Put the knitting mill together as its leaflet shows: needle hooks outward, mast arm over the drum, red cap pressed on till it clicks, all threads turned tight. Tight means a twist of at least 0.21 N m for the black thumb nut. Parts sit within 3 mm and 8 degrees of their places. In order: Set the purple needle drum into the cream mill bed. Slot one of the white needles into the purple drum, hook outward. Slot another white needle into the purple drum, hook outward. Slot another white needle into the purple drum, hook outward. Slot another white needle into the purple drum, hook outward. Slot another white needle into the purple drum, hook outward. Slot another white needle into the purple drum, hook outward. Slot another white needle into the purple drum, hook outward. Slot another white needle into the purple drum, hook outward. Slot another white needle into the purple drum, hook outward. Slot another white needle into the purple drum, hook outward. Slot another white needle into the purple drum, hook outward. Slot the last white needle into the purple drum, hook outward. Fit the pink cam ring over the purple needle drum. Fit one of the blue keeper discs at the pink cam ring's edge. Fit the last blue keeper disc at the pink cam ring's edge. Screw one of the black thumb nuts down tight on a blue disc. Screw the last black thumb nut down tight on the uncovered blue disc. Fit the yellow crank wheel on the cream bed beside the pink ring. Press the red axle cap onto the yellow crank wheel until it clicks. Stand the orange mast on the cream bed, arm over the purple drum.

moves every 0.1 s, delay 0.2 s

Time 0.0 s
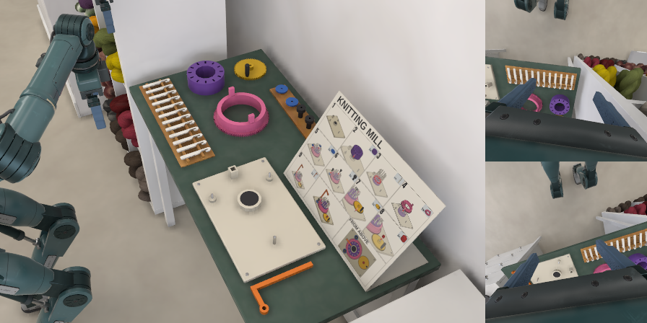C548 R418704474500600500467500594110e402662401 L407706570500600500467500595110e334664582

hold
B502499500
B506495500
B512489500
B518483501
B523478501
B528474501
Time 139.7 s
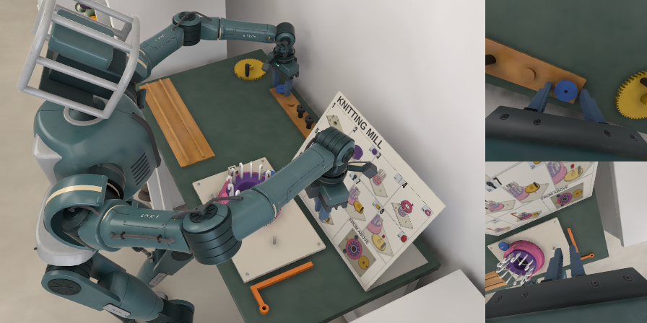C548 R547734421499600500530500405014e490680371 L536783585500600500444500583044e461719581

L500500500500500500490
L500500500500500500490
L500500500500500500490
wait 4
L500490500
L499479498500499500500
L495470489500494500500e492486505
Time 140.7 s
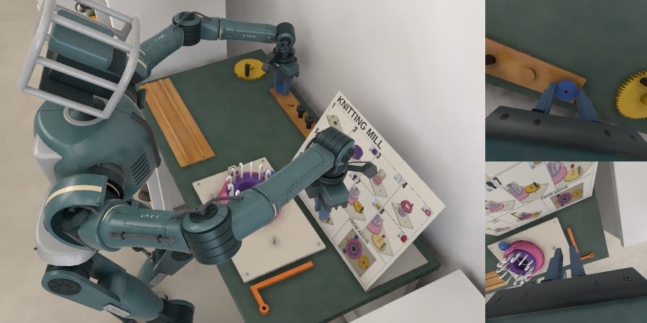C548 R547734421499600500530500405014e490680371 L536783585500600500444500583040e461719581

L490470479499487500500
L484479466499479500500
L480490456499473501500
L478496451500471501500
L477497450499470501500
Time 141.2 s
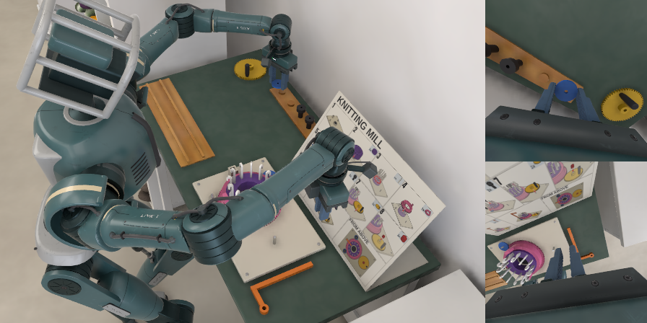C548 R547734421499600500530500405014e490680371 L531771575501600500427500568040e457714584

L477497451499470500500
L477497451499470500500
L477497450499470501500
L477497450499470501500
L478497450499470501500
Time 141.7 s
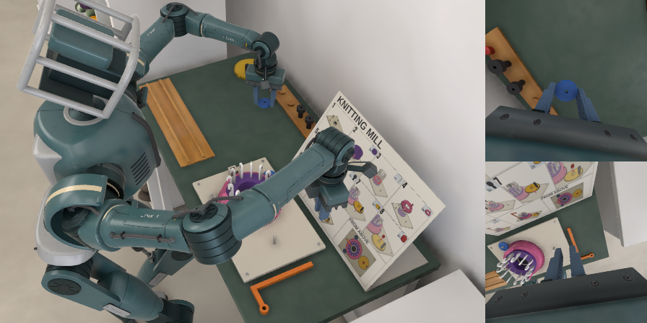C548 R547734421499600500530500405014e490680371 L519769549501600500402501520040e453714586

L478497450500470500500e515498493
L478497450500470500500e519498490
L477497451499469500500e521498488
L477497451499469501500e525498485
L478497451499470501500
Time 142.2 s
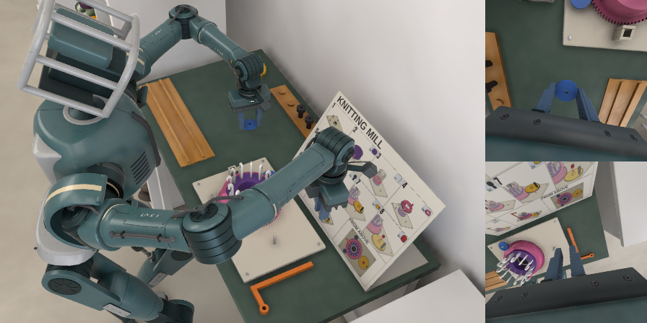C548 R547734421499600500530500405014e490679371 L507767523501600501406501467040e460714583

L478496451500470500500
L477496451500469500500
L477496451500469500500
L478497451499470500500
L478497451499470500500
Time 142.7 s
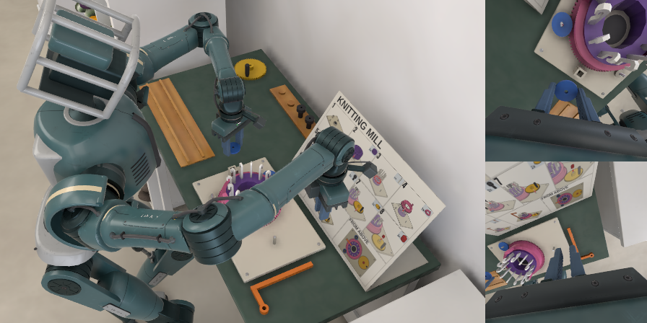C548 R547734421499600500530500405014e490680371 L495765497500600501437501423040e475713571

L478497452499470500500
L481501457500473500500
L484507465500478501500
L490513478499486501500
L496515491499494500500
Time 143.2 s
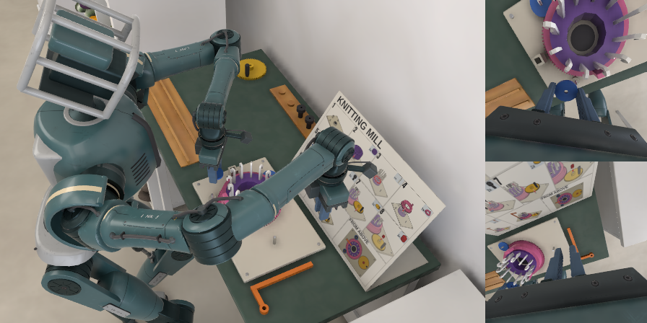C548 R547734421499600500530500405014e490680371 L484764473500600501482501402040e492713549

L499511498
hold
hold
hold
hold
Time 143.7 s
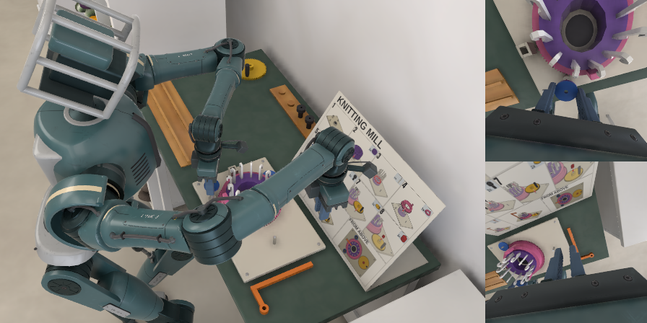C548 R547734421499600500530500405014e490680371 L482769469500600500491500400040e494716543

L500506500
L500513499
L500517499
L500516499
L500513499
L500509500
L500507500
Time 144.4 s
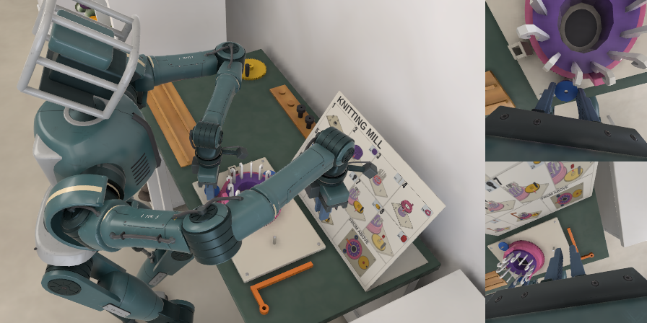C548 R547734421499600500530500405014e490680371 L482776468500600500491500400040e494721542

L500506500
hold
hold
hold
L500506500500499500500
